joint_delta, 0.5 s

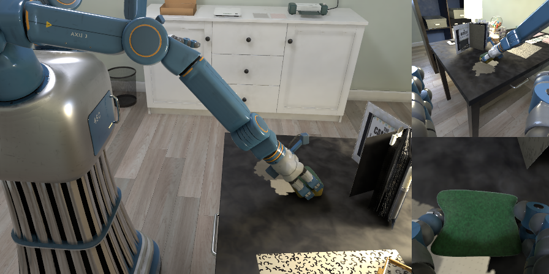R joints -10 96 -41 47 118 15 -19, 746 -116 788, 70 13 -70, 27 -96 9, 71, tips 0 -48 116, 15 45 117, -15 46 117. L joints 49 41 -2 142 -81 -74 74, 374 215 1011, 81 -57 -13, -57 -82 8, 115, tips 0 72 116, 15 -71 117, -15 -71 117. Torso joints 254. Camera 545 -844 1357, -7 85 -53, 100 8 0

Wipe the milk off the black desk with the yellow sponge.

R392480407756800657291485t500504500i499498500m499496500 L500500500500501500500500
